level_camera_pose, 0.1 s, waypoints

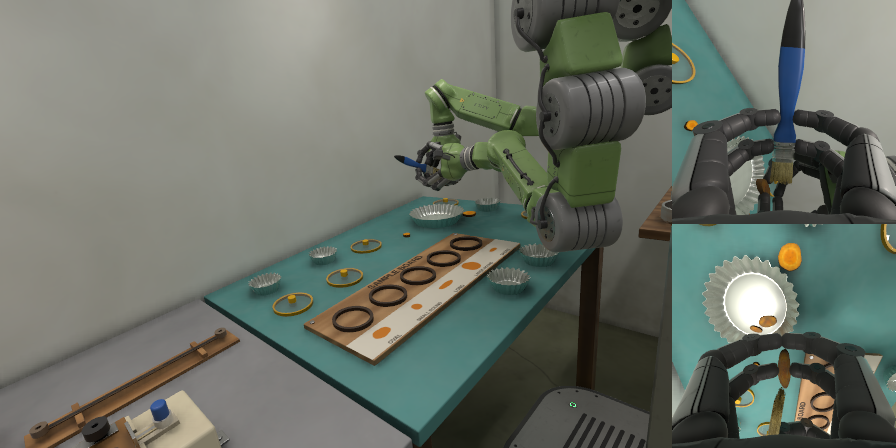R 291 284 1122, 0 100 0, 74 0 -68, 0, tips 18 -8 130, 18 5 130, -18 13 130, -18 -14 130. L 206 212 1071, -64 18 75, 22 -88 41, 10, tips 18 15 130, 18 -11 130, -18 -18 130, -18 19 130. Base. Camera 413, -5 30 95, 99 15 0
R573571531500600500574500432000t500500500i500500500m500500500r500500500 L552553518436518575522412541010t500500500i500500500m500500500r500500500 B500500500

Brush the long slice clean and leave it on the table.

R573571531501600500574500432000t500502499i500497498m500497499r500503499 L554553519437518575523411540000t500495497i499510494m499508497r499490496
